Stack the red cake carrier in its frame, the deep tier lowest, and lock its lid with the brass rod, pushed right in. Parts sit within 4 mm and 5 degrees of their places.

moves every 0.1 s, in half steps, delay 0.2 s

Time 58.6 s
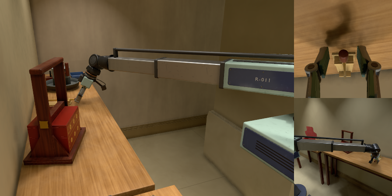C519 R408603547450586492515500401047e457553538

R500500500500500500460
hold
R500500500500500500469
hold
R500496500
R500478500
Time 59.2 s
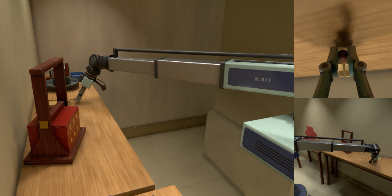C519 R408603548450586492515500401015e457553538

R500456500
R502434496500494500500
R504426491501488502500
R505436485501476502500
R506452480501466502500
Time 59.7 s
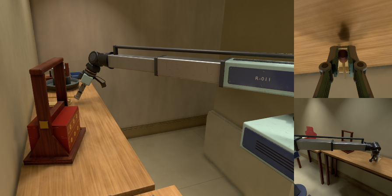C519 R408598547451587492515500401015e456548538

R507470477501458502500
R508478474502454503500
R509480473502452503500
R511480472502450503500
R511480472502450503500
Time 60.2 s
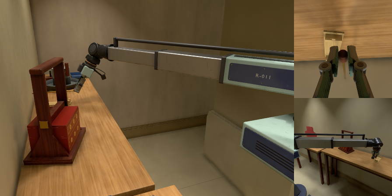C519 R409589544452586482537501407015e456540540

R511480472502450503500
R511482472501450502500
R511482472501450502500
R511482472503448501500
R510482470502448503500
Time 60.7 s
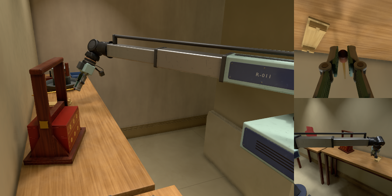C519 R411585538459586468566504425015e455537542

R512482469502450503500
R511482472502450503500
R511482472501450502500
R511480472501450502500
R511482472501450502500
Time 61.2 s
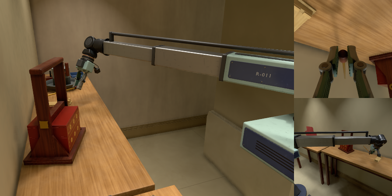C519 R413581532471586457588506452015e450533543

R511480472502450503500
R511482472502450503500
R511482472501452502500
R510486470503458501500
R510488466503468501500
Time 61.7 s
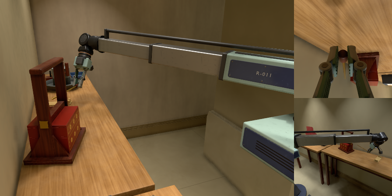C519 R415578527485586451599508485015e444530541

R507492458500478500500
R507496454500488500500
R504498465
hold
hold
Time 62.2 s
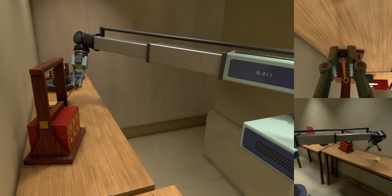C519 R417575520496586450599509507015e441528535

hold
hold
R501500497
R500498496
R499498491
R500498488
